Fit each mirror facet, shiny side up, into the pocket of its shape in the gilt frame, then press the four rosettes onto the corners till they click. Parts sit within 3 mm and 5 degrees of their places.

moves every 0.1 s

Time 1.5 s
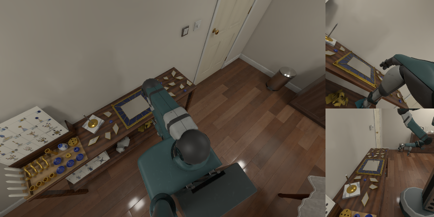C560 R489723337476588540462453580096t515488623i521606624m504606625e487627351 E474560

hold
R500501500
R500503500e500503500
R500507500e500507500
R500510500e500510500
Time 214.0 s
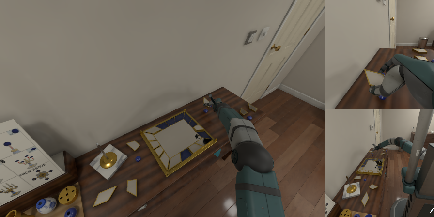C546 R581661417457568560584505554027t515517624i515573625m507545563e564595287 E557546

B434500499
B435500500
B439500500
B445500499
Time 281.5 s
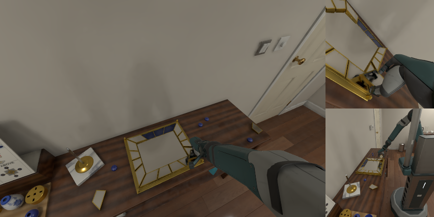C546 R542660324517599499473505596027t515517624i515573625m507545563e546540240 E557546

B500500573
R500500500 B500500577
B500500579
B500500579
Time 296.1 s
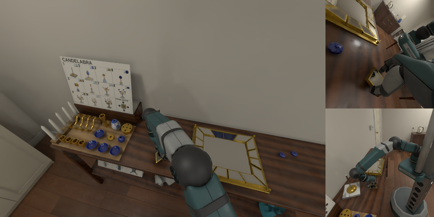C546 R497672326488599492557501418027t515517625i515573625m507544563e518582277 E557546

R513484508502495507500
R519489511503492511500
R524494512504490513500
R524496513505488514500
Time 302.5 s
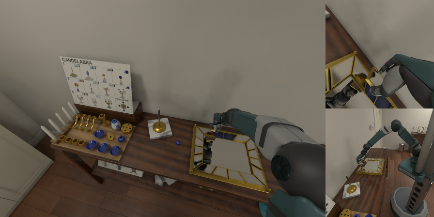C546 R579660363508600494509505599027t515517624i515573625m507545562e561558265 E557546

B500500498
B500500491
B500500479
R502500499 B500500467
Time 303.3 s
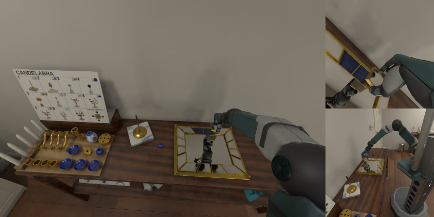C546 R580660363508599494509505599027t515517624i515573625m507545562e561558265 E557546

R501499500 B500500427
B500500423
R501500499 B500500421
B500500420
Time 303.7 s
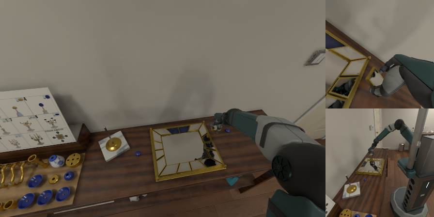C546 R580660363508599494509505599027t515517624i515573625m507545562e561558265 E557546

B500500422
B500500425
B500500428
B500500434
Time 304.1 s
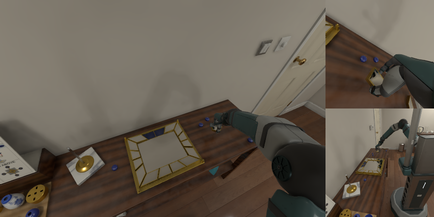C546 R580660363508599494509505599027t515517624i515573625m507545562e559558266 E557546

B500500441
R499500500 B500500450
B500500459
B500500469
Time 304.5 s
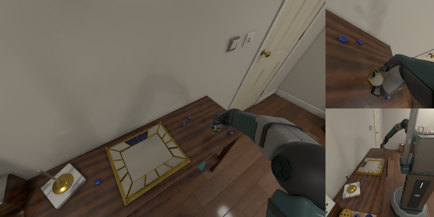C546 R580660363508600494509505599027t515517624i515573625m507545562e560558265 E557546

R500499500 B500500481
B500500492
R499499500
hold
hold
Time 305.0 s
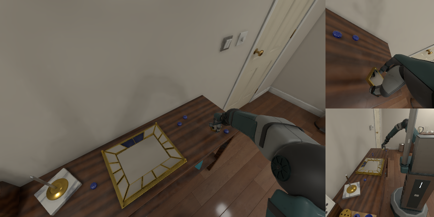C546 R579660363508600494509505599027t515517624i515573625m507545562e561558265 E557546

hold
B494500500
B483500500
B469500501
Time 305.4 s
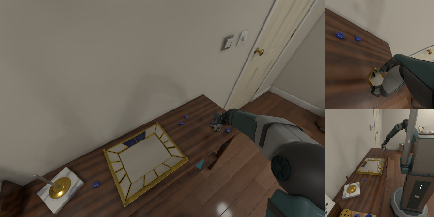C546 R579660363508600494509505599027t515517624i515573625m507545562e562558266 E557546

B457500502
B448500503
B442500503
B438500503
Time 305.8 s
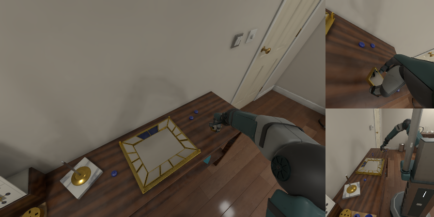C546 R579660363508600494509505599027t515517624i515573625m507545562e564558267 E557546

B437500503
B440500503
B445500503
B454500503
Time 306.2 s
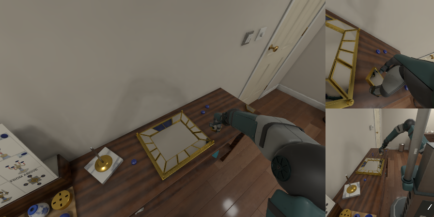C546 R580660363508600494509505599027t515517624i515573625m507545562e563558267 E557546

B465500502
B478500501
B490500500
hold
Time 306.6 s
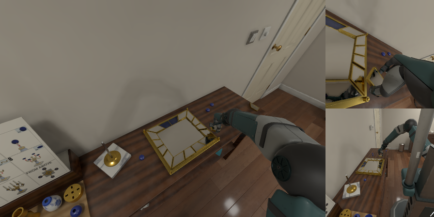C546 R580660363508600494509505599027t515517624i515573625m507545562e561558265 E557546

hold
hold
hold
hold
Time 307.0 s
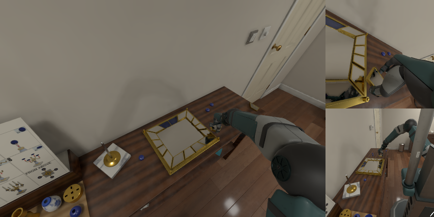C546 R579660363508600494509505599027t515517624i515573625m507545562e561558265 E557546

hold
R493499502500498499500
R485499506500495499500
R473499511500491497500
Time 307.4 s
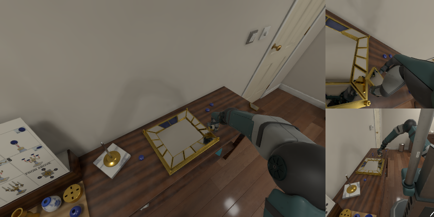C546 R576660365509599494506505600027t515517624i515573625m507545562e560558266 E557546

R462500515501487496500
R454500517501485496500
R451500518501485495500
R450500519501484495500
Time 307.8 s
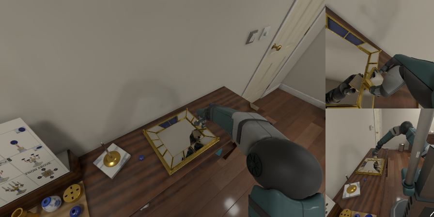C546 R559660372516599498485505599027t515517624i515573625m507545562e553561269 E557546

R449500519502484495500
R449500519502485496500
R449499519502485496500
R449500519502485495500
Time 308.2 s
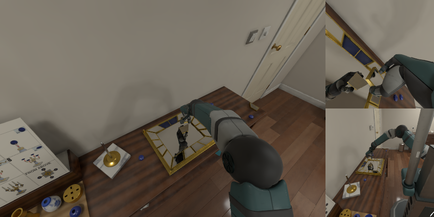C546 R535660382524597505460505592027t515517624i515573625m507545562e544567274 E557546

R451501517502486496500
R458503514502488496500
R468505511502491497500
R480505507502495499500
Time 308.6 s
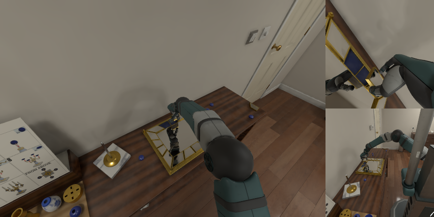C546 R520662388528595512446505584027t515517624i515573625m507545562e537574279 E557546

R491504503501498500500
R497503500
hold
hold
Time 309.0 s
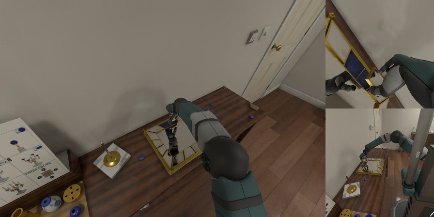C546 R518663388528595512446505584027t515517624i515573625m507545562e536576279 E557546

hold
R500499500
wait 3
R501505500499501501500
R501510500498502501500
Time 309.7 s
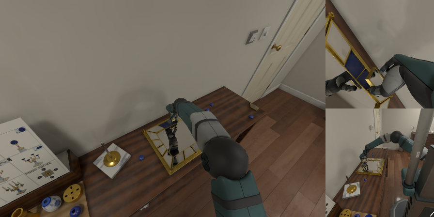C546 R518664388527596511447505584027t515517624i515573625m507545562e536576280 E557546

R500511500
R500509500
R500508499
R500508499
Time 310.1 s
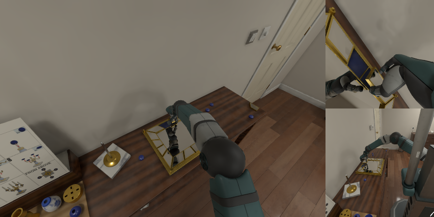C546 R518668388527596510447506585027t515517624i515573625m507545562e536579281 E557546

R499507499
R499505498
R499504497
R499503498
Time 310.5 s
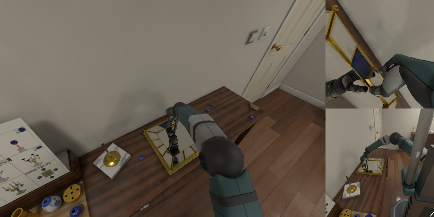C546 R518671388527596510447506585027t515517624i515573625m507545562e535579281 E557546

R500502500
R501501502
R502500503
R502500503
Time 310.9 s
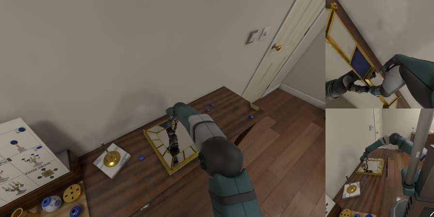C546 R518671388527596510447506585027t515517624i515573625m507545562e535580282 E557546

R502499502
R502499502
R501499501
R500500500t500508499i501492498
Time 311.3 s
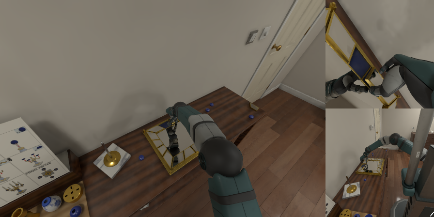C546 R518671389527596510447506585027t515517624i515572625m507545562e536581282 E557546

Rt500503500i500497500
R501500499t500499500i500501500
Rt500497500i500504500
R501500500t500495500i500505500
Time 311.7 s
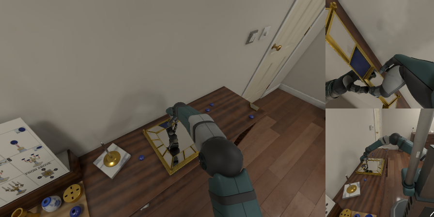C546 R518671388527596510447506585031t515514624i515575625m507545562e536580282 E557546

Rt500494500i500509500m500499505
Rt500498500i500506500m500498507
Rm500499508
Rm500499507
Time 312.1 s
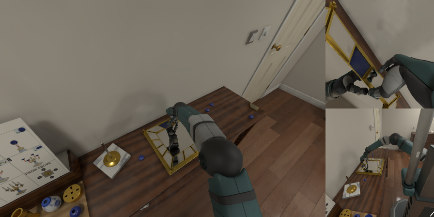C546 R518671389527596510447506585036t515511624i515582625m507544570e536581282 E557546

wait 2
Rm499500501
hold
R499500500
Rm500500501
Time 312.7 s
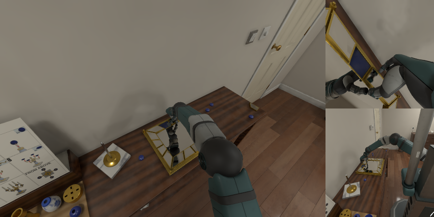C546 R518671389527596510447506585036t515512624i515582625m506543574e535581282 E557546

hold
R500499499
hold
R500499500
R500495500
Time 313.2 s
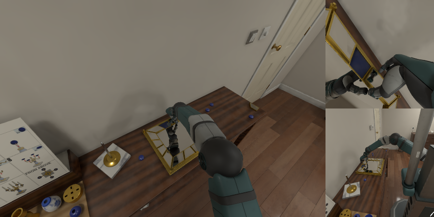C546 R518671388527596510447506585036t515512624i515582625m506543574e535580282 E557546

R501489500500501500500t500498500i500502500
R506483500500502501500
R513481501500505502500
R525485501499509504500
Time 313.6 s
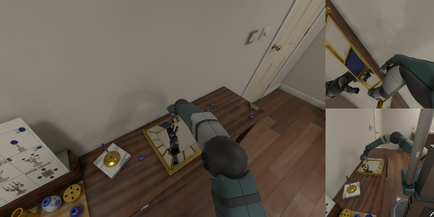C546 R520666389527596510449505586038t515510624i515583625m506543574e537577280 E557546

R537490502499513505500
R545495502500516506500
R547497502501517507500
R549498503501517507500
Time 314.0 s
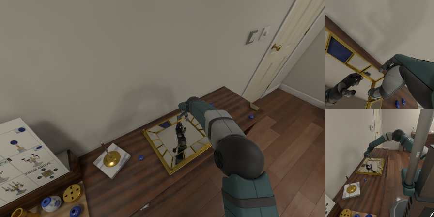C546 R538662389518598504470501595038t515510624i515584625m506543574e544574280 E557546

R550499503500517507500
R550499502500517507500
R550499501501517507500
R551499502502517507500
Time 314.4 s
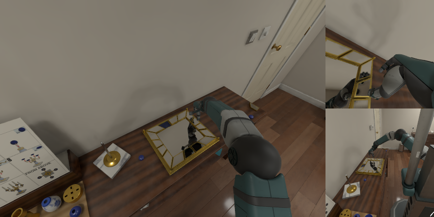C546 R556662390510600501492499600038t515510624i515584625m506543574e553575280 E557546

R551499502502517507500
R551499502502517507500
R551498501502517507500
R552498501502517507500
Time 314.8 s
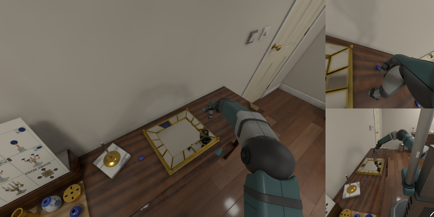C546 R579661391498600503522497598038t515510624i515584625m506543574e562577280 E557546

R552499501503517507500
R552499501503517507500
R552499500503517507500
R553499500503517507500
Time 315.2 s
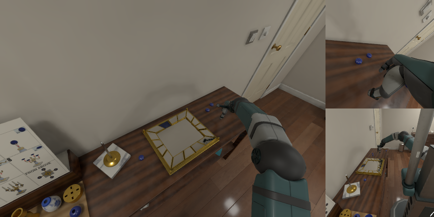C546 R598661392490599508543497590038t515510624i515584625m506543574e571582280 E557546

R553499500504517506500
R552499500504516506500
R551500500504516506500
R545502500504514506500
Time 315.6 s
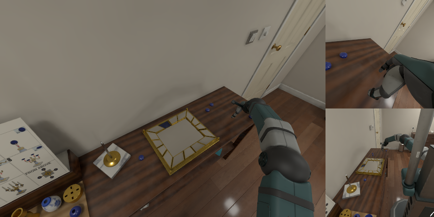C546 R622660393482597518567499574038t515510624i515584625m506543574e581591280 E557546

R535504500503511504500
R521505500502506502500
R510505500501503501500
R504503499
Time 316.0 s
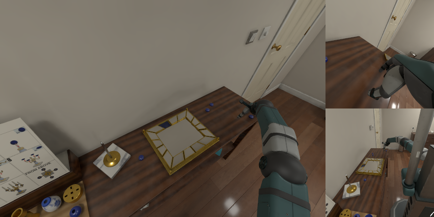C546 R632662393480595522574500567038t515510624i515584625m506543574e585599281 E557546

hold
hold
hold
hold
R500500500 B503500500
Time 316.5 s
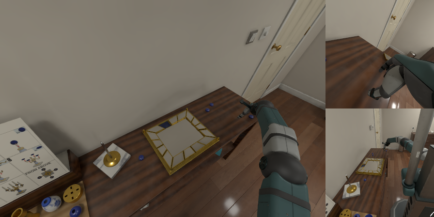C546 R632663393480595523575500566038t515510624i515584625m506543574e585599281 E557546

B513500500
B528500501
B542500501
B552500500
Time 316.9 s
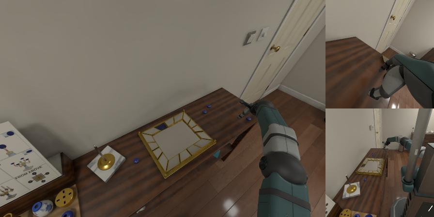C546 R633662393480595523575500566038t515510624i515584625m506543574e588599283 E557546

B557500500
B559500501
B558500501
B552500500
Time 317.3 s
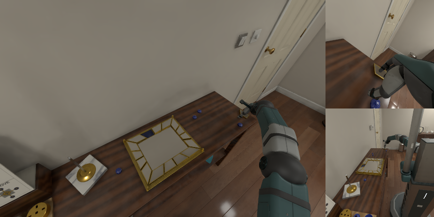C546 R632663393480595523575500566038t515510624i515584625m506543574e585599281 E557546

B542500500
B529500500
B515500500
hold
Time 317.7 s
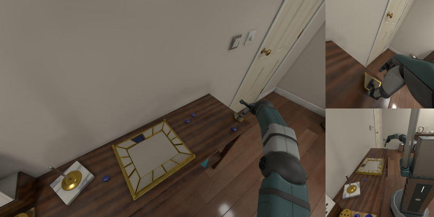C546 R632663393480595523575500566038t515510624i515584625m506543574e585599281 E557546

hold
hold
hold
R500504501
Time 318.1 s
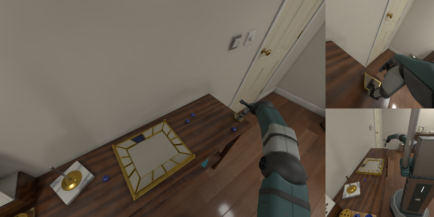C546 R632663393480595523575500566038t515510624i515584625m506543574e585599281 E557546

R499509502
R498517503
R498521504500499500500
R499519503
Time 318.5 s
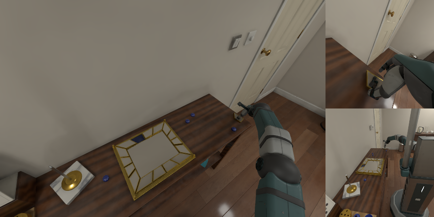C546 R632668394479595523575500567038t515510624i515584625m506543574e585604282 E557546

R499516501t500505500i500495500
R500511500
R500507500t500505500i500495500
Rt500504500i500495500
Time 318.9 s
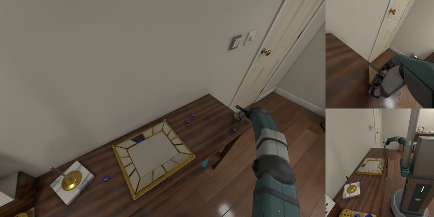C546 R632674394480595522574500567032t515514624i515579625m506543574e585608283 E557546

R500501500t500503500i500495500
Rt500503500i500495500
Rt500504500i500495500
Rt500499500i500499500
Rt500504499i500496499m500500499
Rt501508499i501492499m500500497
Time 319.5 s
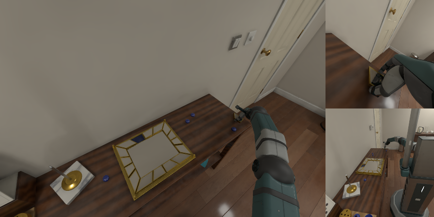C546 R632675394480595522574500567027t515517624i515574625m506543573e585608283 E557546

Rt501511498i501489498
Rt501510499m500500497
Rt501511498i501489498m500500497
Rm500500497
Rm500500497
Rm500500497
hold
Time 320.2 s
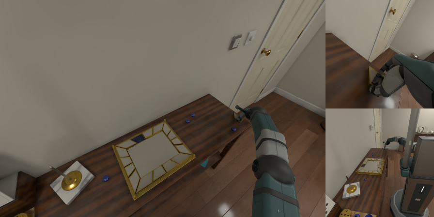C546 R632675394480595522574500567026t515518624i515574625m506543567e585608283 E557546

Rt500511499m500500497
R501499500
hold
Rm500501498
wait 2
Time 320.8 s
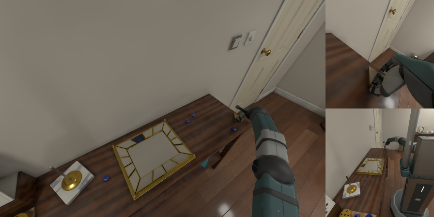C546 R632675395480595522574500567026t515518624i515574625m506544564e585609283 E557546

R498500500499498499500
R496499500498495497500
R492499500496491495500
R489499500494488494500
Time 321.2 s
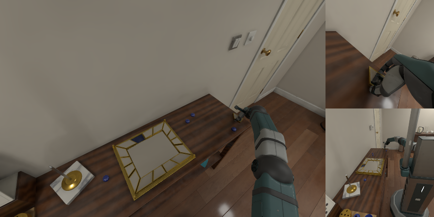C546 R630674394482597518569499572026t515518624i515574625m506544563e585609283 E557546

R488500501493486493500
R487500501494485492500
R488500500494485491500
R489499500495485491500
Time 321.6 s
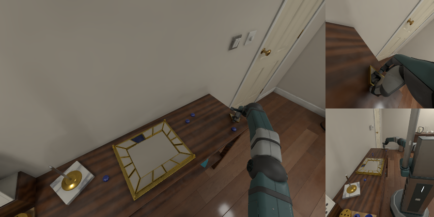C546 R625674394492599506552500585026t515518624i515574625m506544563e583612284 E557546

R491500501495485491500
R493500500495485490500
R495501500496485490500
R497500500497485490500
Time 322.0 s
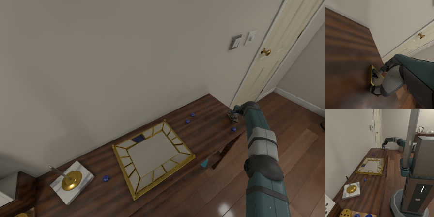C546 R623674394506600499531499595026t515518624i515574625m506544563e581612285 E557546

R498500500497485489500
R498500500498485489500
R497499499498486489500
R497496499499487490500
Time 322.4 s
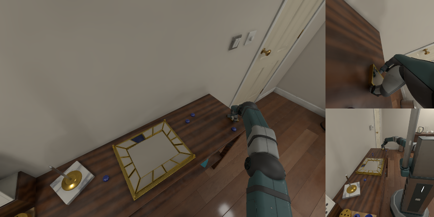C546 R623674394522597498509500600026t515518624i515574625m506544563e580607285 E557546

R497488499499490492500
R495482499500493495500
R485481496500496498500
R474483493500498501500
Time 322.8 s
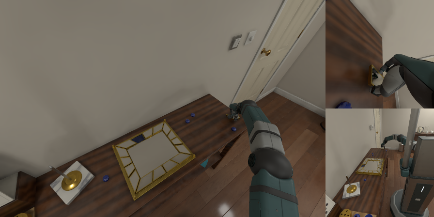C546 R621669394531595501498500600026t515518624i515574625m506544563e577597284 E557546

R462489489500498502500
R454495487499497503500
R450497486499497503500
R448498487499496503500
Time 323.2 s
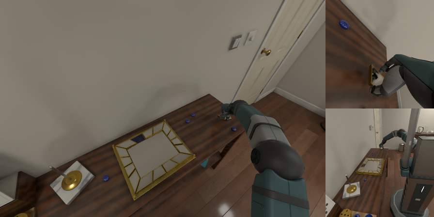C546 R604665389528596502494500600026t515518624i515574625m506544563e570581280 E557546

R448498487499496503500
R448498487499496503500
R448498486499496503500
R448498486499496503500
